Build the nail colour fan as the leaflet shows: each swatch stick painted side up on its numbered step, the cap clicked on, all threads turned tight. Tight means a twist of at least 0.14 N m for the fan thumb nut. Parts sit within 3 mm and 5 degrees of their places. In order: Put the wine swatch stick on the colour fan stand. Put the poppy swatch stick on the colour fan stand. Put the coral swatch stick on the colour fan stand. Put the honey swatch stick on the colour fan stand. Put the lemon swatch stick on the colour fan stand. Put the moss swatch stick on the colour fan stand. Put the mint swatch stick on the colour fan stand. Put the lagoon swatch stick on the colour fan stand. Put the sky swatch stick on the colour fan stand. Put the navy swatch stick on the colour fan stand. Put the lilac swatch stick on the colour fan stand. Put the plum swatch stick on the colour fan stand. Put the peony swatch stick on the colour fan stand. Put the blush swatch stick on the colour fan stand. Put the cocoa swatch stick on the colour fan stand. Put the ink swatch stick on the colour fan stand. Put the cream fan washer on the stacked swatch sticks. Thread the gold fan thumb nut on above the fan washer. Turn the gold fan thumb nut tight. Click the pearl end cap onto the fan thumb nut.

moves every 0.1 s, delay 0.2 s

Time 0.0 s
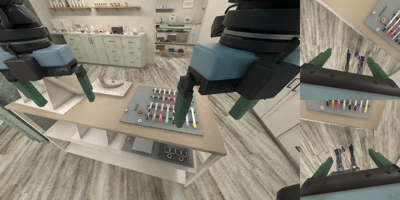C540 R530540280500600500599500515110e603507285 L446545298500600500599500515110e387508253 E491540

hold
R500497499e494511510 L501497500e499511508
R500489499e483525524 L501489499e500523518
R499482500e477526527 L500482500e503525522
R499479501500500500500e484507515 L500478501e506516518
R500481500e495489502 L500481500e505499509
R501486499e500486498 L500486499e502492501
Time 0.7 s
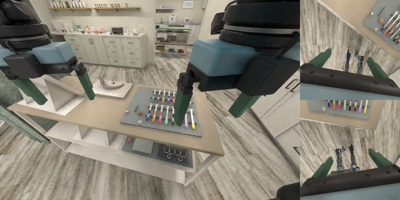C540 R530540281500600500599500515110e596521295 L446544299500600500599500515110e388523262 E491540

R500495500 L500495500
L500501501
hold
hold
hold
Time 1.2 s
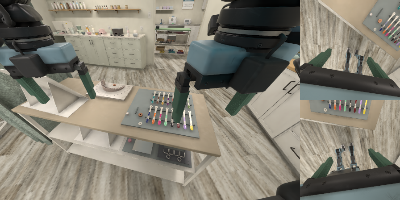C540 R530540282500600500599500515110e596521295 L446545301500600500599500515110e388525264 E491540

E490502
E464508
E433515
E409521
E405522
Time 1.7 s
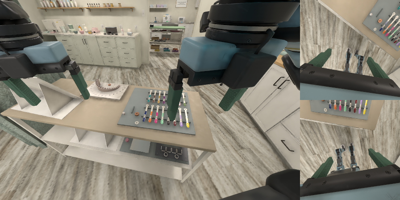C541 R525539284500600501597500523110e590521303 L440544296500600500597500523110e386524255 E487541

E423518
hold
hold
hold
hold
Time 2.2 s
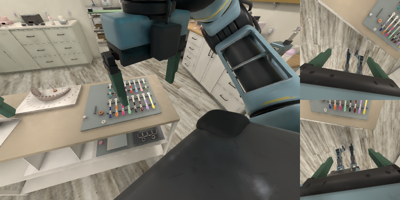C547 R501537290500600501581500559110e553519333 L418542268500600500580500559110e384522209 E463547

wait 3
B500499499
B501497496
B502494491
B504491484
B505487478
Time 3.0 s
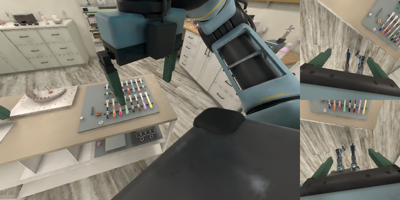C547 R500537290500600501580500560110e552519334 L417542267500600500580500560110e384522207 E463547

B506484473
B507480468
B507477463
B508474458
B509472454
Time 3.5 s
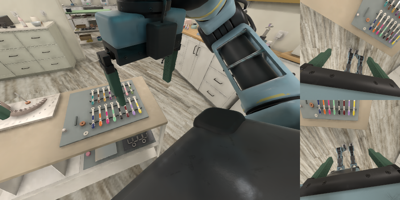C547 R500537290500600501580500560110e549519333 L417542267500600500580500560110e383522204 E463547

B510469450
B511467448
B511466444
B511464441
B512462438
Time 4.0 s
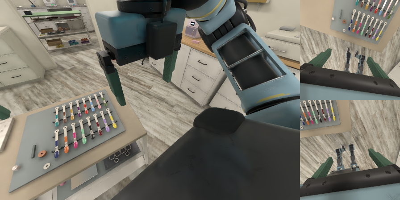C547 R500537290500600501580500560110e552519334 L417542267500600500580500560110e384522207 E463547

B512461438
B512461437
B512461436
B512461436
B513460436
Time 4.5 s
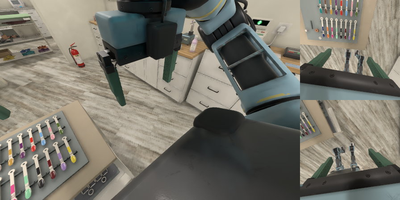C547 R500537290500600501580500560110e547519332 L417542267500600499580500560110e383522202 E463547

B512462439
B512463440
B511464441
B511465444
B510468448
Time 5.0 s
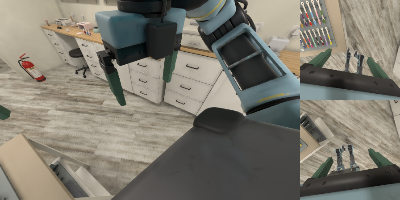C547 R500537290500600501580500560110e552519334 L417542267500600500580500560110e384522207 E463547

B510470450
B509472454
B509474459
B508477464
B507481469
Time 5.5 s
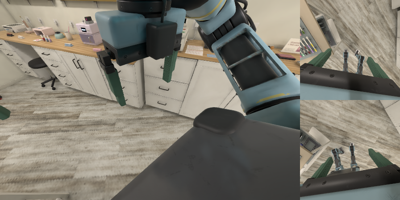C547 R500537290500600501580500560110e552519334 L417542267500600500580500560110e384522207 E463547

B505484473
B504488479
B503491485
B502494491
hold
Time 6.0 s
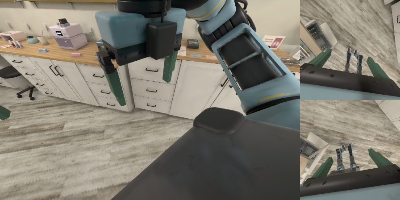C547 R500537290500600501580500560110e551519334 L417542267500600500580500560110e384522207 E463547

B504499504
B511496513
B520493522
B528490531
B535487539
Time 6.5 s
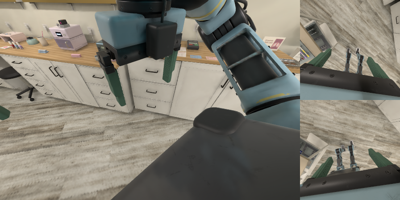C547 R500537290500600501580500560110e551519334 L417542267500600500580500561110e384522208 E463547

B542485546
B548484553
B554482560
B558481565
B561480569
